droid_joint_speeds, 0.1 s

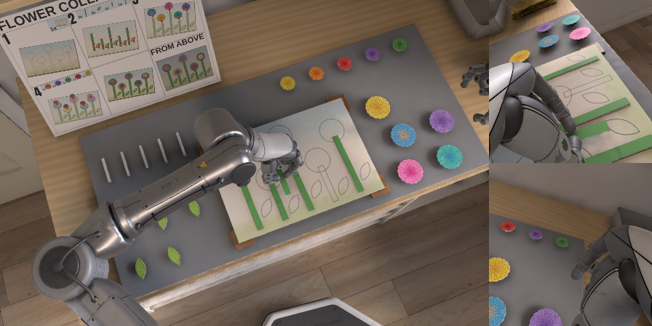R joints 62 99 -55 107 -83 52 -142, 569 -368 159, 2 28 -96, 100 -9 0, 40, tips 13 12 129, 16 89 130, 7 47 80, -11 44 72. L joints 75 55 -63 115 110 -59 -4, 531 43 63, -28 -4 -96, -18 98 1, 0, tips 18 -39 123, 19 -61 124, 7 -47 75, -11 -45 66. Torso joints 574. Base. Camera 250 194 1089, 31 -7 -95, -24 -97 0

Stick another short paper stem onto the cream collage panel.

[0.00, 0.00, 0.00, 0.00, 0.00, 0.00, 0.00, 0.61, 0.000, 0.000, 0.000, 0.000, 0.000, 0.000, 0.000, 0.000, 0.000, 0.000, 0.000, 0.000, 0.13, -0.40, -0.15, 0.09, -0.41, 0.17, 0.56, 1.00, 0.000, 0.000, 0.000, 0.000, 0.000, 0.000, 0.000, 0.000, 0.000, 0.000, 0.000, 0.000, 0.000, 0.000, 0.000, 0.00]
